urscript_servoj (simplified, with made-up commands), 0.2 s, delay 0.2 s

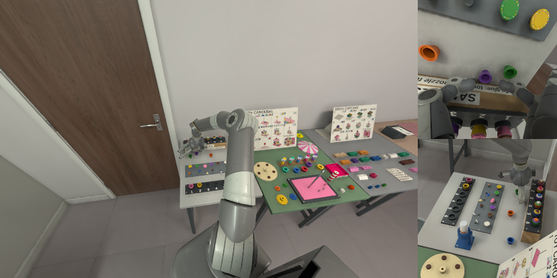R joints 47 58 42 85 -59 51 -80, 700 -212 37, 18 0 -98, 25 97 5, 44, tips 0 -35 158, 30 124 157, 0 32 160, -30 124 157. Torso joints 749. Camera 11 111 826, 64 -41 -66, -54 -84 0
servoj([0.8158, 1.0083, 0.7277, 1.4853, -1.0361, 0.8944, -1.3919])
rq_move(182)
set_thumb([0.000, -0.035, 0.158])
set_index([0.030, 0.124, 0.157])
set_middle([0.000, 0.032, 0.160])
set_ring([-0.030, 0.124, 0.157])
set_torso([0.749])

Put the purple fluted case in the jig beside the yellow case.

servoj([0.8049, 1.0341, 0.7121, 1.4750, -1.0423, 0.8720, -1.3796])
rq_move(207)
set_thumb([0.000, -0.028, 0.158])
set_middle([0.000, 0.023, 0.160])
